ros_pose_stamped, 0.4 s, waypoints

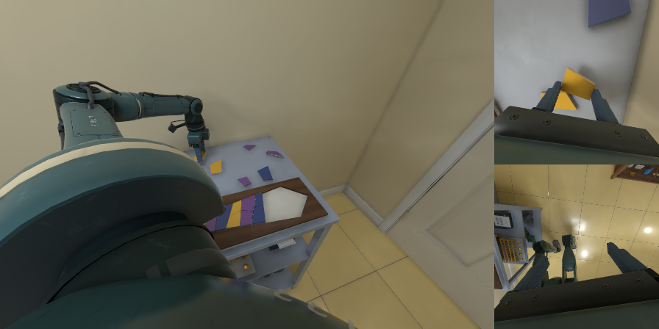R 320 -266 296, 0 0 -100, 0 -100 0, 110. L 301 657 59, 0 1 -100, 60 80 0, 57. Base. Head 52 40. Camera 82 67 503, 48 60 -64, 78 -62 0
right_pose: {position: {x: 0.3198, y: -0.2662, z: 0.2960}, orientation: {x: -1.000, y: 0.000, z: 0.000, w: 0.000}}
right_gripper: {position: 0.1100}
left_pose: {position: {x: 0.3011, y: 0.6573, z: 0.0590}, orientation: {x: -0.317, y: -0.948, z: -0.002, w: 0.003}}
left_gripper: {position: 0.0571}
base: {forward: 0.0000, left: 0.0000, turn_left: 0.000}
head: {pan: 0.901, tilt: 0.699}

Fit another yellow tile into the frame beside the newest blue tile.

right_pose: {position: {x: 0.3198, y: -0.2662, z: 0.2960}, orientation: {x: -1.000, y: 0.000, z: 0.000, w: 0.001}}
left_pose: {position: {x: 0.3125, y: 0.5590, z: 0.0590}, orientation: {x: -0.642, y: -0.766, z: 0.002, w: 0.001}}
left_gripper: {position: 0.0466}
base: {forward: -0.0001, left: -0.0005, turn_left: 0.000}
